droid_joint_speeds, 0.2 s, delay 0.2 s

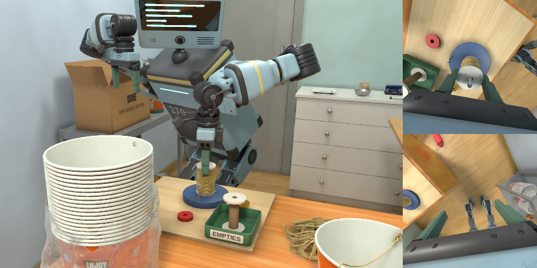R joints 153 8 -83 87 118 -101 84, 431 29 294, 0 0 -100, 0 -100 0, 110. L joints 12 116 15 114 109 -73 158, 439 428 111, 0 0 -100, -78 -62 0, 54. Torso joints 294. Base. Camera 1157 1096 485, -69 -67 -27, -70 72 2

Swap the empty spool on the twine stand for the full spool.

[0.00, 0.00, 0.00, 0.00, 0.00, 0.00, 0.00, 0.00, 0.00, 0.01, 0.01, 0.01, -0.02, 0.02, 0.02, 0.39, 0.000, 0.000, 0.000, 0.00]
